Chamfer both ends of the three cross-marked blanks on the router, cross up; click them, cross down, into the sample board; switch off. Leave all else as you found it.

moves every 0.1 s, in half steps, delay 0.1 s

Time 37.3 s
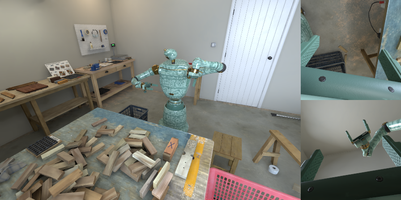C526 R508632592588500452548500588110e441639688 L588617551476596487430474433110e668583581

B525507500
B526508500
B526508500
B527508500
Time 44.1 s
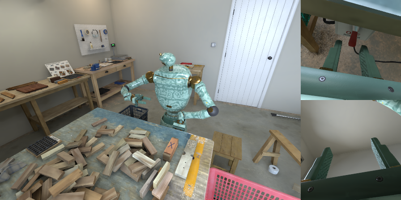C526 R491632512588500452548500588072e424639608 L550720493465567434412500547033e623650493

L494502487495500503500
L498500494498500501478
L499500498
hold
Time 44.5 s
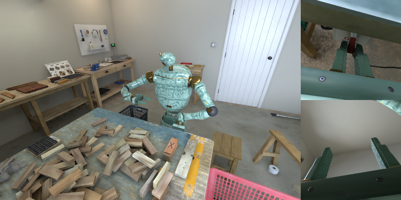C526 R491632512588500452548500588072e424639608 L549721491464564432412500547015e622650494

hold
L502498499
L504492502
L505484504
L505478504
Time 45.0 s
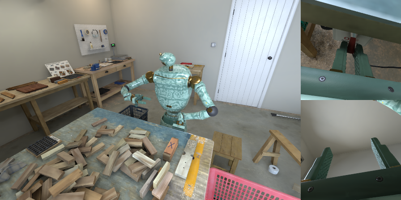C526 R491632512588500452548500588072e424639608 L549721491464564432412500547015e622650494

L503474501
L501474497
L500476493e500488493
L501484494
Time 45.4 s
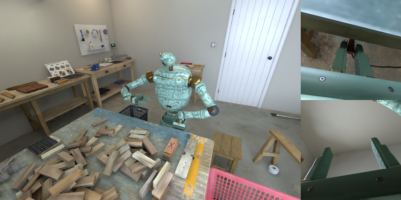C526 R491632512588500452548500588072e424639608 L549716492464564433412500547015e624649493

L501494497498500501518
hold
hold
hold
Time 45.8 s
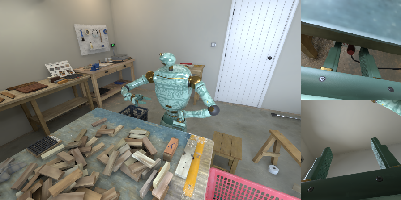C526 R491632512588500452548500588072e424639608 L549714491464564432412500547033e624647492

L502500503502500499500
L512502521512500492500
L522500540524500486500
L527484544535500481500e513470487
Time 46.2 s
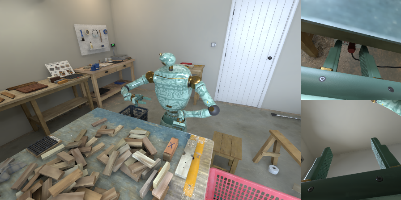C526 R491632512588500452548500588072e424639608 L550714492465567434412500547033e624647492

L526460538542500477500e512448478
L520428523545500474500e512424471
L515404512545500474500e508406468
L508392494545500474500
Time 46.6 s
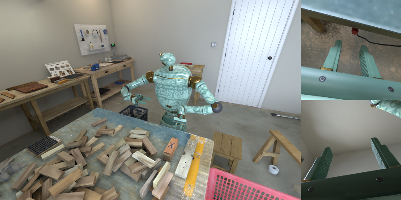C526 R491632512588500452548500588072e424639608 L555706500477587457411500546033e628637489

L503390476543500474540
L495398450536500478540
L486410425529500486540
L478426402522500490511
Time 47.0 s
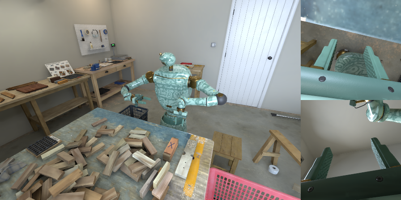C526 R491632512588500452548500588072e424639608 L556684495493598484412501547066e629617484

L473440388514500493500
L474450385508500494500
L475456394507500496500
L482468418
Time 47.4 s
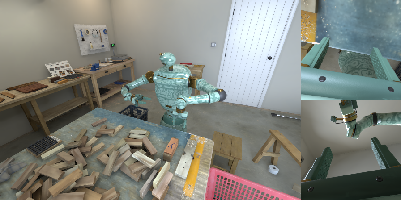C526 R491632512588500452548500588072e424639608 L551671472498600497412500547077e624609482

L488478446502500499500
L495490474
L499496491
hold
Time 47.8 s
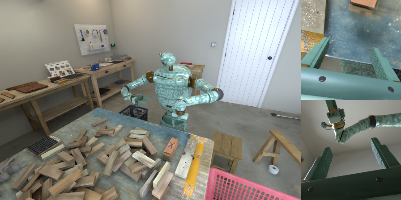C526 R491632512588500452548500588072e424639608 L549666460499600500412499547077e619607481

hold
hold
B502500500
B505500500
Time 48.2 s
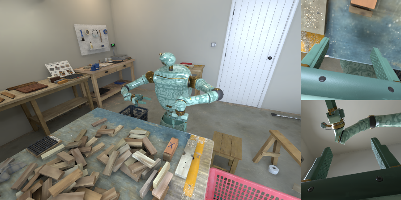C526 R491632512588500452548500588072e424639608 L549666459500600500412500547077e619607481

B508500500
B511500501
B515499501
B517499501
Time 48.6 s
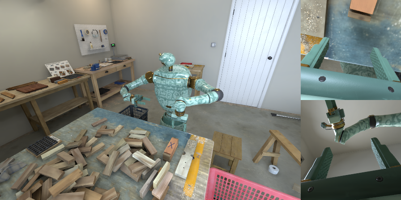C526 R490632509588500452548500588072e423639605 L547666457500600499412500547077e617607478

B519499500
B521500500
B522500501
B523499501
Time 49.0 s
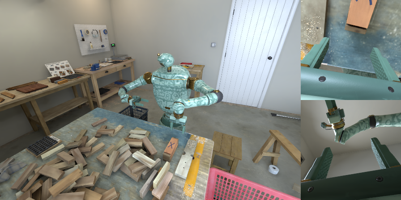C526 R486632502588500453547500588072e418639598 L544666450500600499412500547077e613607471

B522499501
B521499501
B519500501
B517500501
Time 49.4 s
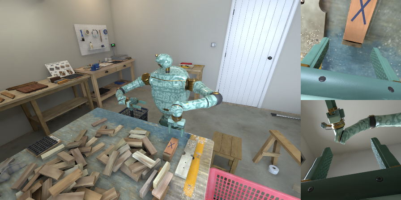C526 R481632494588500453547500588072e414639589 L539666441500600500411500546077e609607463

B514499500
B512499500
B508500500
B504500500
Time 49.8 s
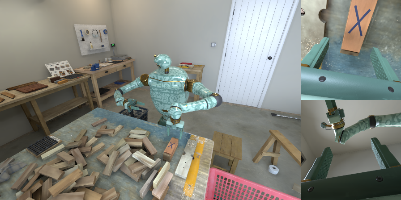C526 R478632489588500453547500588072e411639584 L536666436500600500411500546077e606607458

hold
hold
hold
hold
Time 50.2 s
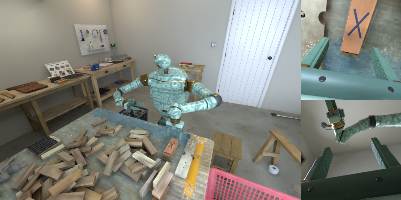C526 R478632488588500453547500588072e410639583 L536666435500600499411500546077e606607457

hold
hold
hold
hold
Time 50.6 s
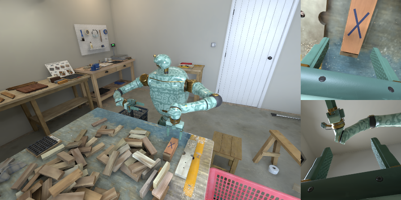C526 R478632488588500453547500588072e410639583 L536666435500600500411500546077e606607457

hold
hold
hold
hold
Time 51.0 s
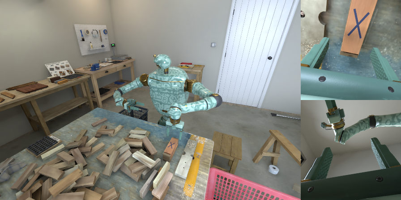C526 R478632488588500453547500588072e410639583 L536666435500600500411500546077e606607457

hold
hold
hold
hold
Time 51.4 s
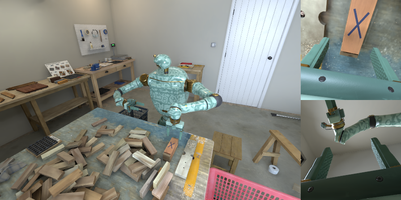C526 R478632488588500453547500588072e410639583 L536666435500600500411500546077e606607457

hold
hold
hold
hold
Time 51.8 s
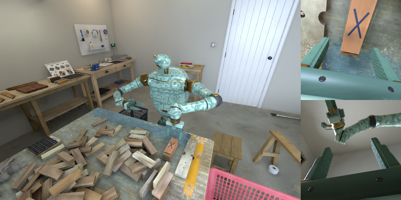C526 R478632488588500453547500588072e410639583 L536666435500600500411500546077e606607457

hold
hold
hold
hold
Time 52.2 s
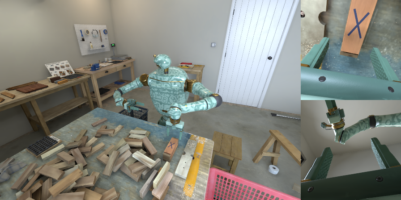C526 R478632488588500453547500588072e410639583 L536666435500600500411500546077e606607457

hold
hold
hold
hold
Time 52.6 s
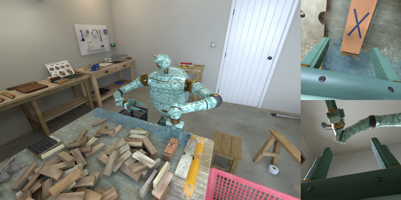C526 R478632488588500453547500588072e410639583 L536666435500600500411500546077e606607457

hold
hold
hold
hold
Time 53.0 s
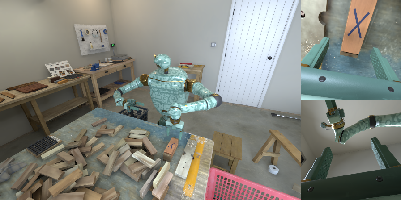C526 R478632488588500453547500588072e410639583 L536666435500600500411500546077e606607457

L488512489
L477528477500502500500
L473546475
L478554478
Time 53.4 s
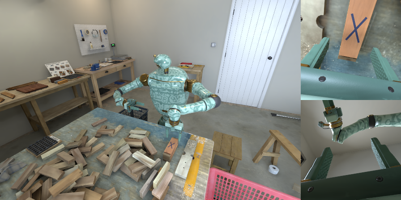C526 R478632488588500453547500588072e410639583 L534669433500600500412500547077e602609456

L489552488500500500500
L498542497
L500524500
L500508500498500501460
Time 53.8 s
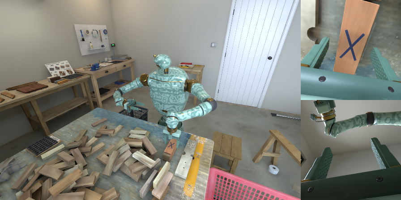C526 R478632488588500453547500588072e410639583 L531680430500600501412500547077e598615456

L499502503500500500460
L501500502500500500460
L501500502500500500490
L501500502500500500490
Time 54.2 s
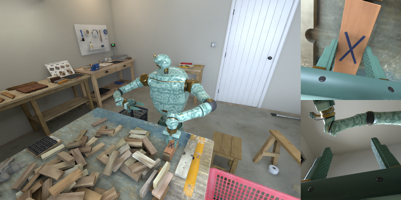C526 R478632488588500453547500588072e410639583 L531681430500600500412500547046e598616456

L501500502500500500490
L500496500
L500474500
L507454500500506500500
